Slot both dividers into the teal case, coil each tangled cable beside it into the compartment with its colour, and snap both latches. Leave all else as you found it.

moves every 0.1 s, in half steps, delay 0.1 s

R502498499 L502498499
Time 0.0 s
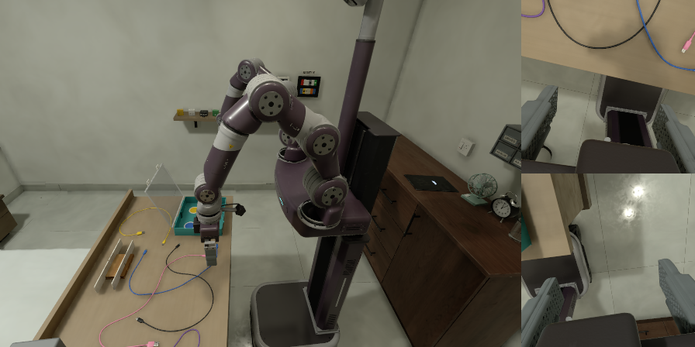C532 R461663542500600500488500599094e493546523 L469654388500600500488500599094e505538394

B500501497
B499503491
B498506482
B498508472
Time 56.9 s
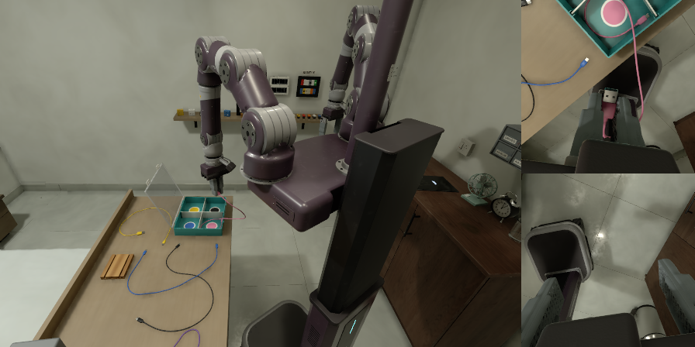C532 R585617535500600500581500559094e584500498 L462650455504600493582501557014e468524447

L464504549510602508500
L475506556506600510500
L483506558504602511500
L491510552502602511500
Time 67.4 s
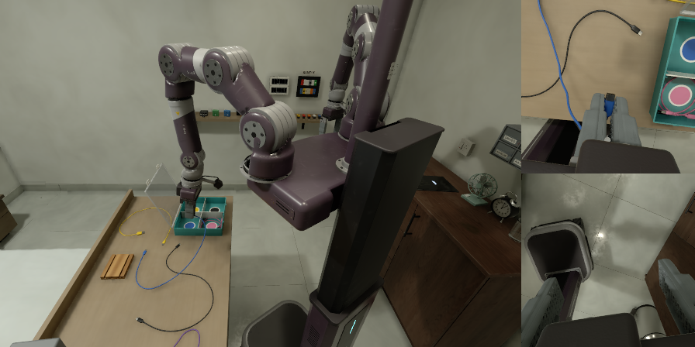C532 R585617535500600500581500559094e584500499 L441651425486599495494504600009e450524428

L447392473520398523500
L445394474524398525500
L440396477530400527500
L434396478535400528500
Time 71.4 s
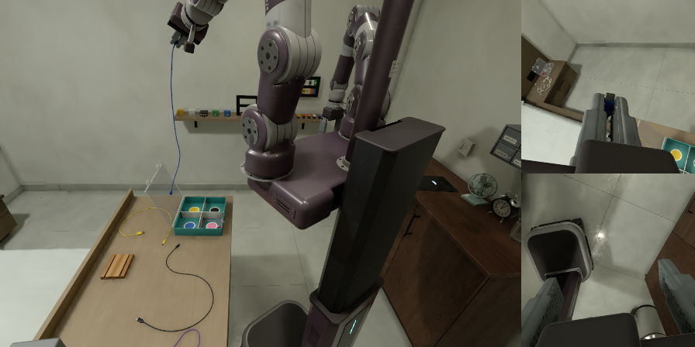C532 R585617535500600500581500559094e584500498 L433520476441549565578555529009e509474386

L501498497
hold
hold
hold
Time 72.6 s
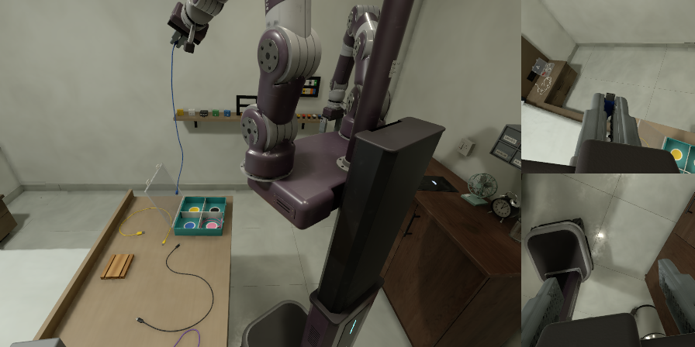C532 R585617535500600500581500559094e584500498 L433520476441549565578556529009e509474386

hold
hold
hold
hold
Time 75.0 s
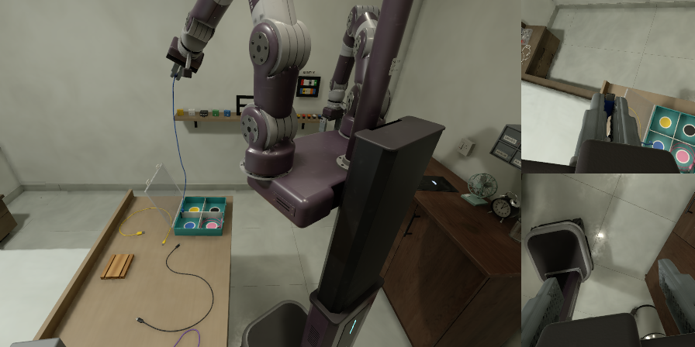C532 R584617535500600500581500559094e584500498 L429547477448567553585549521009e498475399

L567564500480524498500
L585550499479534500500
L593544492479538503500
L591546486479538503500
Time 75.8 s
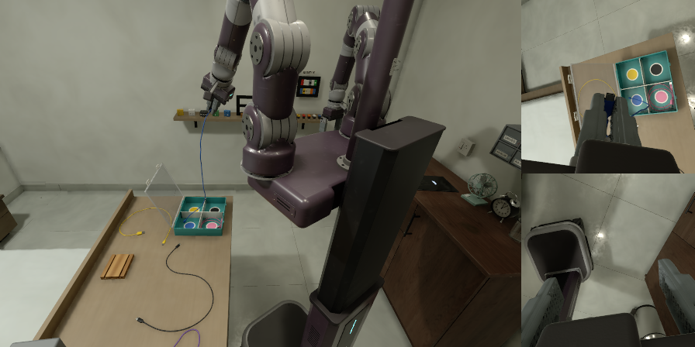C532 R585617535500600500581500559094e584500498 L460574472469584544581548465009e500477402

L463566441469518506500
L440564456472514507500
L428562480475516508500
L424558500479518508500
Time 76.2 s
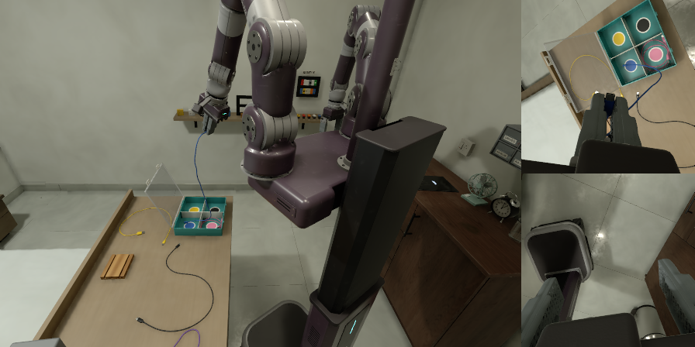C532 R585617534500600500581500559094e584500498 L453591460471592527570539441009e489482413

L425556518483522510500
L429552532486526513500
L435552540486532513500
L444554547486540513500
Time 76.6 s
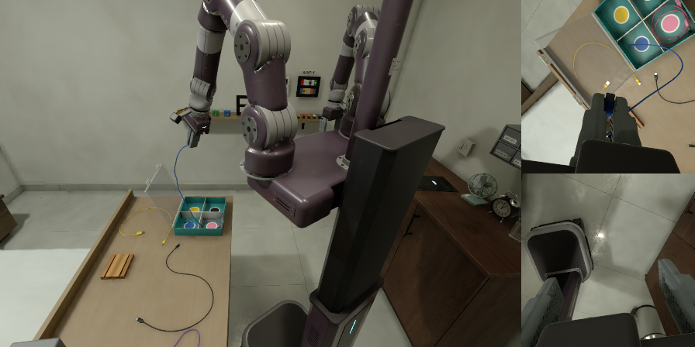C532 R584617535500600500581500559094e584500498 L439603463470593520558534426009e479490423

L456562551485550514500
L471570554483560515500
L488578551480570517500
L498580545477576516500
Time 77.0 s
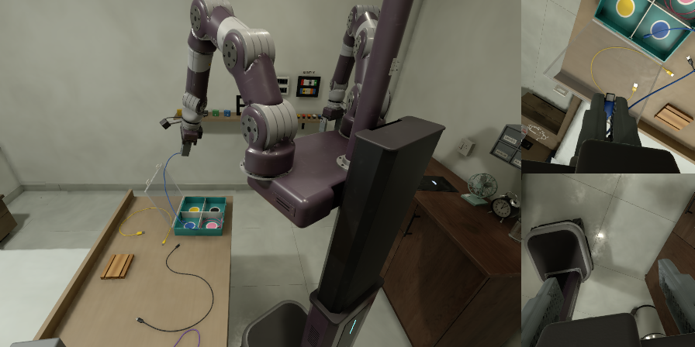C532 R585617535500600500581500559094e584500498 L429618474470593519523526406009e469504436

L503580540475584517500
L501578534474590520500
L498570524473594521500
L493558516472596523500
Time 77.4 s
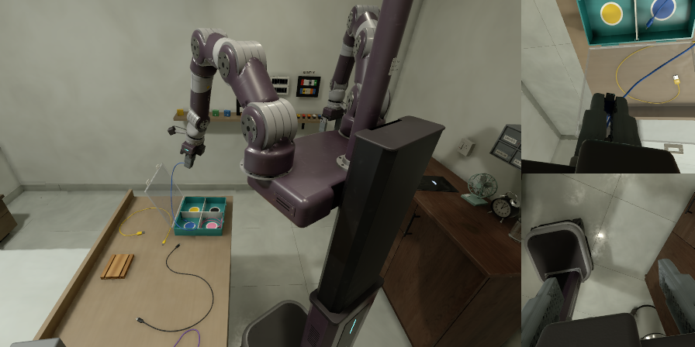C532 R585617535500600500581500559094e584500498 L429637482470594518461505408009e466521446

L494544510472598523500
L499532505472600523500
L508524502471600522500
L519522501472600519500
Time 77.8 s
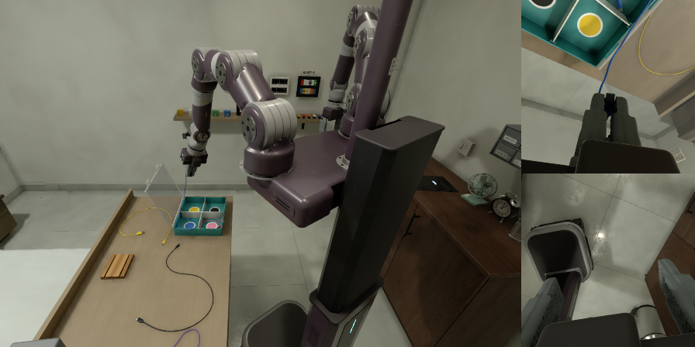C532 R585617535500600500581500559094e584500498 L428648485469593520411478460009e464531449

L530518496471600517500
L541518490471598517500
L550516482471598514500
L556514477471598510500
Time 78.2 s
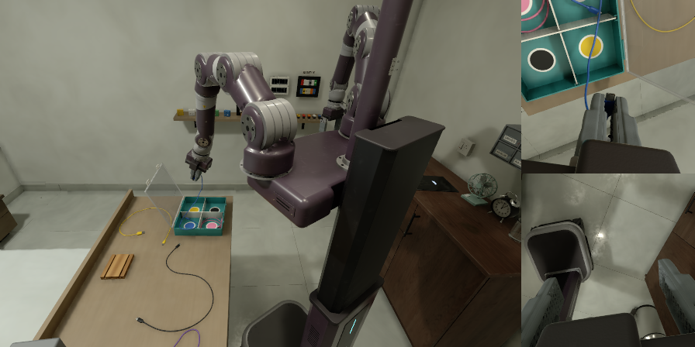C532 R585617535500600500581500559094e584500498 L435653485471593521414465538009e466534451

L550512471475582508500
L541510471480564505500
L524506481489536502500
hold
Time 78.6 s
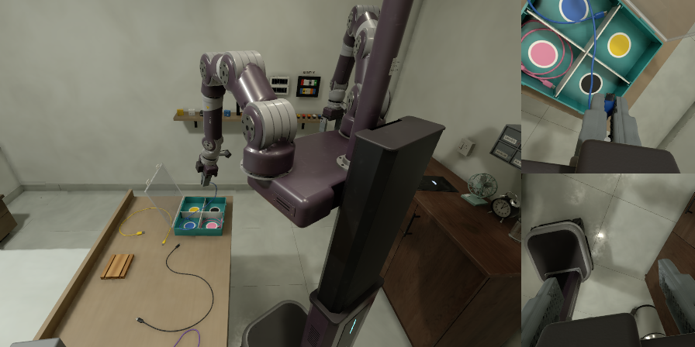C532 R585617535500600500581500559094e584500498 L446656480478596519458473587009e469534452

hold
hold
L500498496500500500500
hold
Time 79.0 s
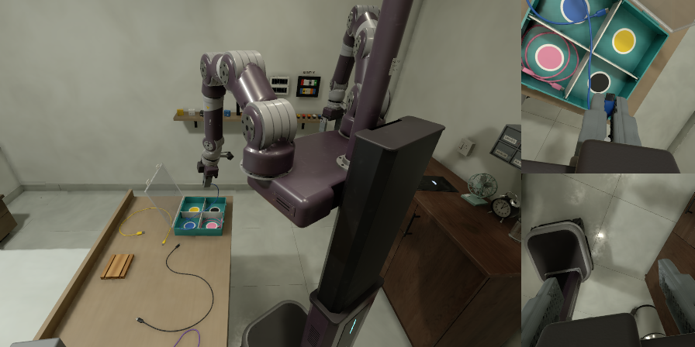C532 R585617535500600500581500559094e584500498 L447656479479596518462475589009e469534452

hold
hold
hold
hold
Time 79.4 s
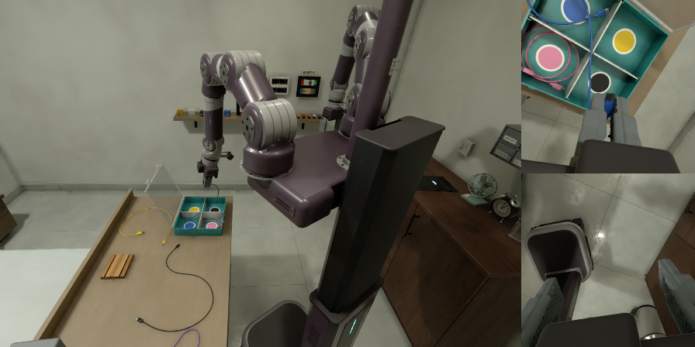C532 R585617535500600500581500559094e584500498 L447656479479596518463475589009e469534452

hold
hold
L522504478491528501500
L544508456481560499500
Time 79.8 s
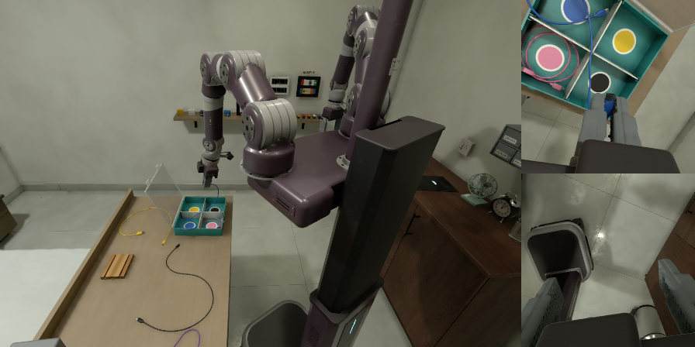C532 R585617535500600500581500559094e584500498 L447656479479596518462475589009e469534452

L548512435476580498500
L541516420473592497500
L524518421476598498500
L505520430482600497500
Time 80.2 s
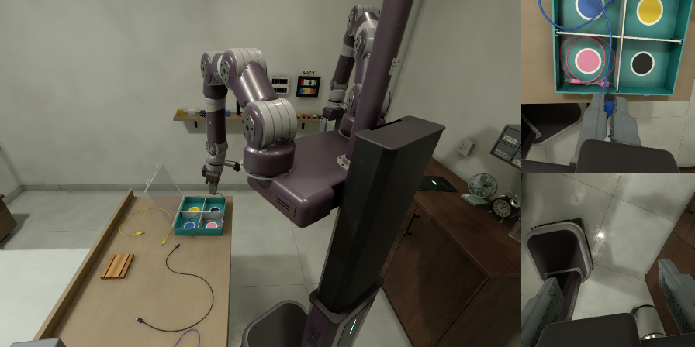C532 R585617535500600500581500559094e584500498 L456659467488599511518491598009e469533451

L489526430486584496500
L476532426491568496500
L465534423493556495500
L452532426496548498500
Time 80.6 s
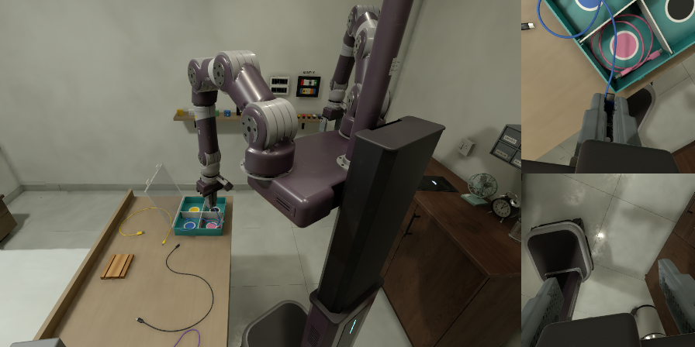C532 R585617535500600500581500559094e584500498 L455665451496600506574499567009e460538445

Re497500499 L436534438501550502500e428536447
L423536459504554507500
L416538491507564512500
L414540520508574518500
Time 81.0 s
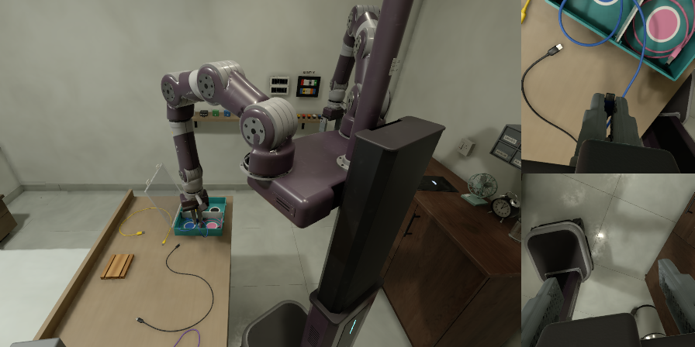C532 R585617534500600500581500559094e584500498 L442673438498600507595499533009e445546433

L421538546510584524500
L432538565509590527500
L455538577504594527500
L474536582503598529500
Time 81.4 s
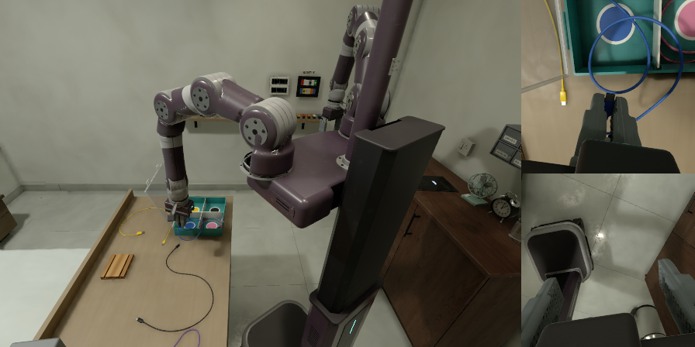C532 R584617534500600500581500559094e584500498 L425682446490598516594514470009e442557430

L494534585502598527500
L510532580501594525500
L525532567498596524500
L533530553495598524500
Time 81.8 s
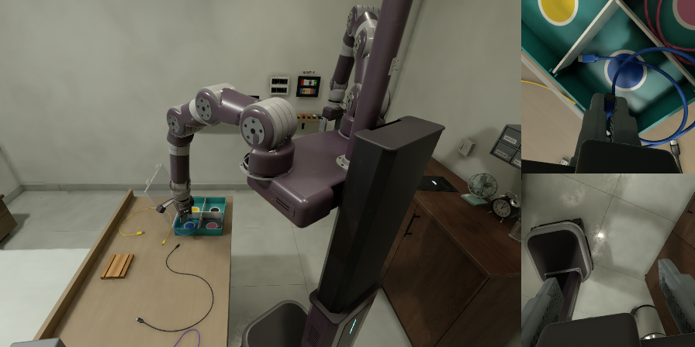C532 R584617535500600500581500559094e584500498 L424692465487596525537528412009e449572437

L539522531492600521500
L539514512491602519500
L527510503491602519500
L512506500490602522500
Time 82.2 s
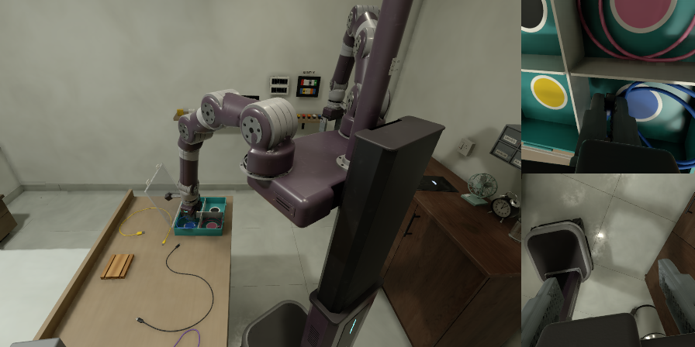C532 R585617535500600500581500559094e584500498 L431697470491596526469523408009e453576439

L503504494491604524500
L498502485491604524500
L497500467489604520500
L501500451487604517500
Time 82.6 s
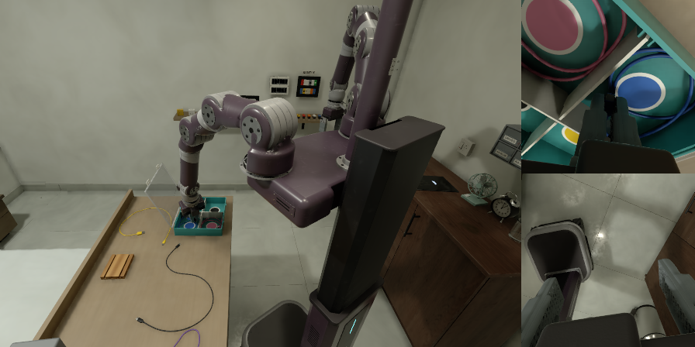C532 R585617535500600500581500559094e584500498 L432698469495597524406503467009e452577438

L504500451487602517500
L505500460488604516500
L504500479490604515500
L506500490492600514500
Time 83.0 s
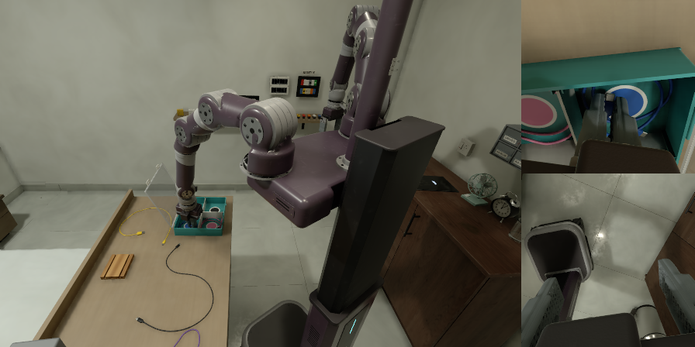C532 R585617534500600500581500559094e584500498 L432698460498598518407492535009e451576436

L502498496495570512500
L502498496499530505500
L503498498501470495500
L502498499505420488500
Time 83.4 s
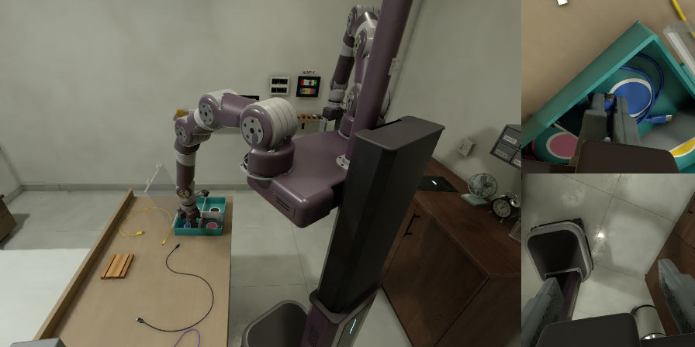C532 R585617535500600500581500559094e584500498 L432699459498599514438488577009e451576436

L501500497507398484500
L498498497506396483500
L500498496505408485500
L502498496505426488500
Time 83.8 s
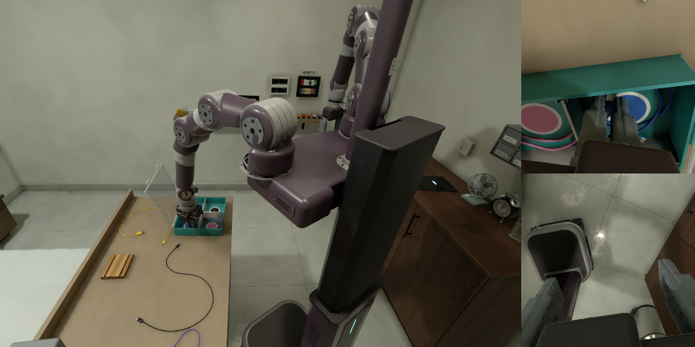C532 R585617535500600500581500559094e584500498 L432699459499598517402495519009e450576436

L502498499502456492500
hold
hold
hold
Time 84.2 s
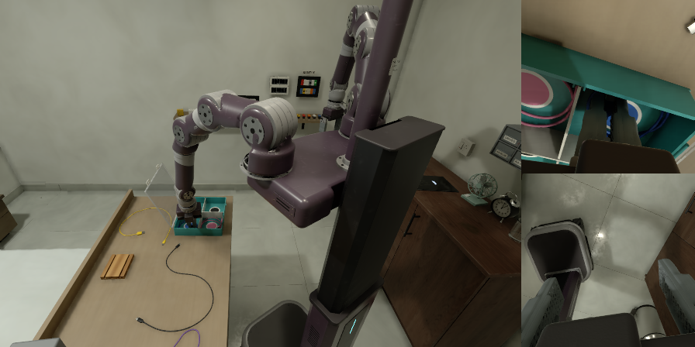C532 R585617535500600500581500559094e584500498 L433699459498598519402502483009e450576435

L501498497501500502510
L501498497501500502509
hold
hold
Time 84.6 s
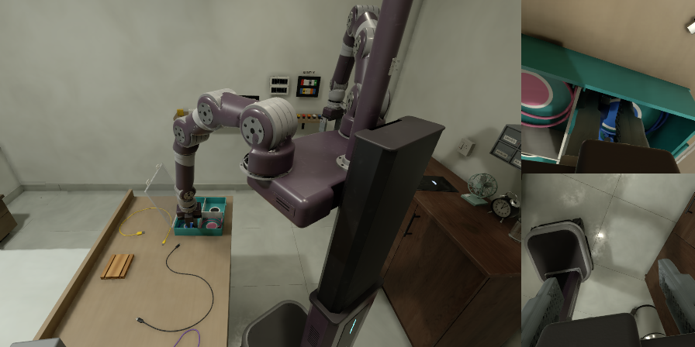C532 R585617535500600500581500559094e584500498 L432699459498598519401501483018e450576435

L501496497
L501478497499500498500
L502456499
L501446497498498497500
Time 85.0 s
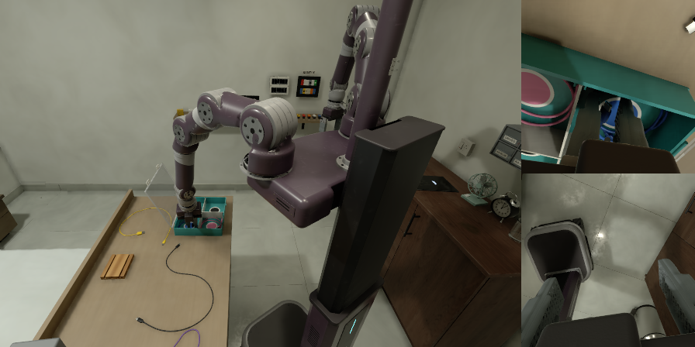C532 R584617535500600500581500559094e584500498 L432695459498598519402502483018e449571436

L501444495498490497500
L498444485500462493500
L494448474504432486500
L490452467504412484500
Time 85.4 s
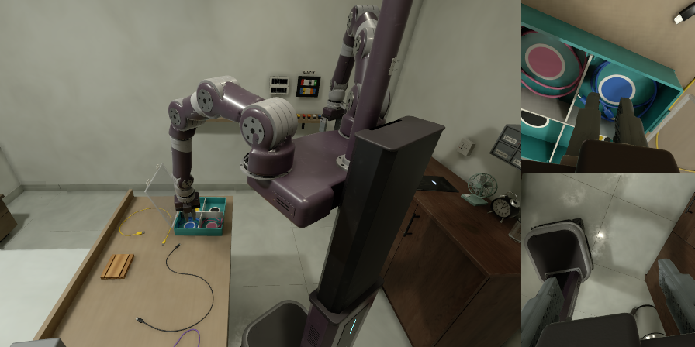C532 R585617535500600500581500559094e584500498 L432685458499598518405504470018e448562436

L489456465504404484500
L489464465503402485500
L489470465502402487500
L486478464502400487500
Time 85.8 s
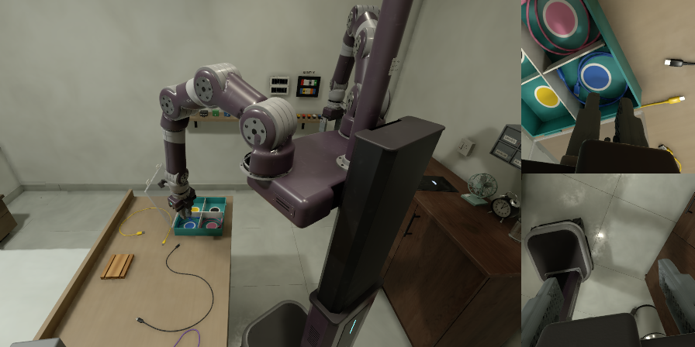C532 R585617534500600500581500559094e584500498 L429676451497598521448516416018e445552430

L488488463502400487500
L488502463501402490500
L486510464502402492500
L485518462500402493500
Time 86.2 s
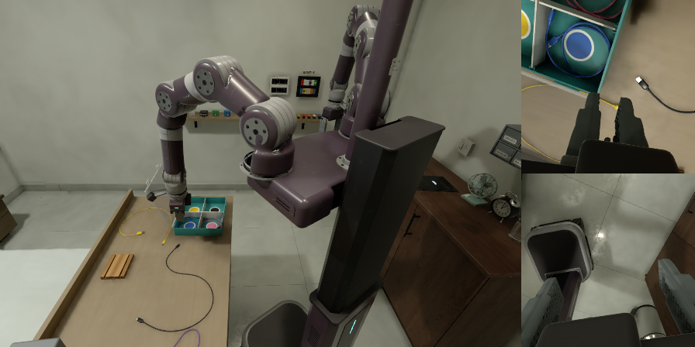C532 R585617535500600500581500559094e584500498 L426673443491598518523519405018e445549425

L486524464500404493500
L489532469499420494500
L490538476496438493500
L495536487495466491500
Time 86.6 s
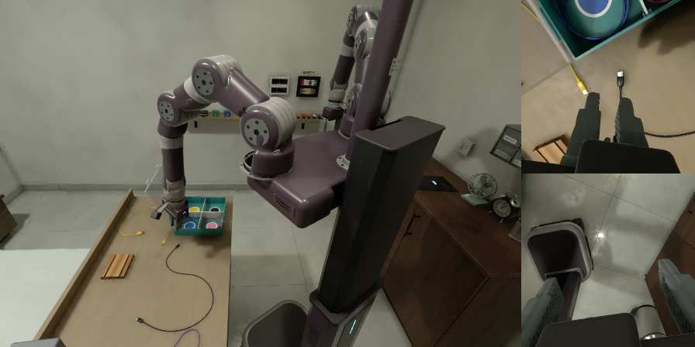C532 R585617534500600500581500559094e584500498 L423680435487599509583516447018e447557422

L498532497495490491500
L497530499493500492500
L497530499493500492500
L499530498495500491500
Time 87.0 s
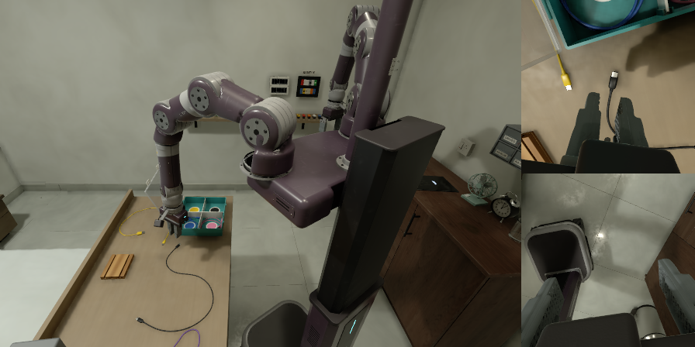C532 R584617535500600500581500559094e584500498 L422687434492600504589509455018e441562425

L500530500497500490500
L500528500497502490500
L498516501
hold
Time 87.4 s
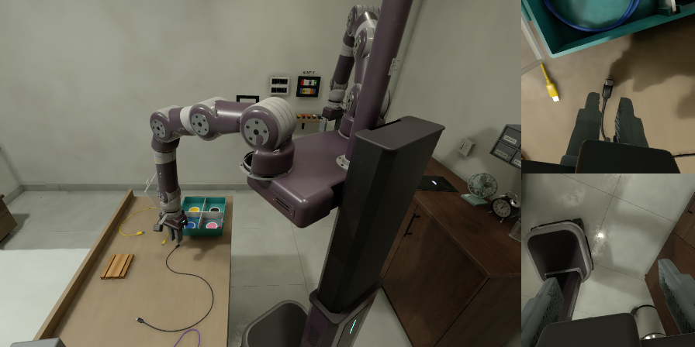C532 R584617534500600500581500559094e584500498 L423694434500600500589500455018e438569427

hold
hold
hold
L502510499500498500512
L502520499
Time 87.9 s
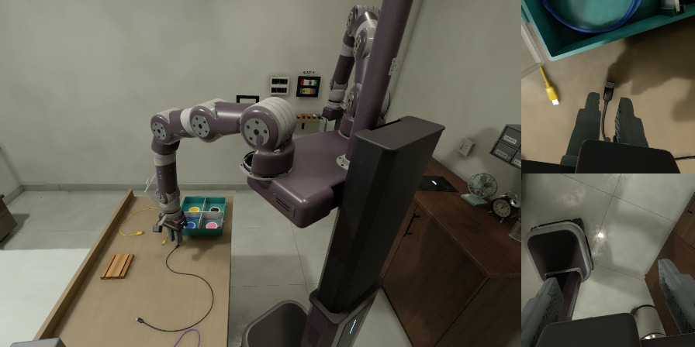C532 R585617534500600500581500559094e584500498 L423695434500600500589500455018e438570426

L502524499
L503524498
L502522499
L500518500
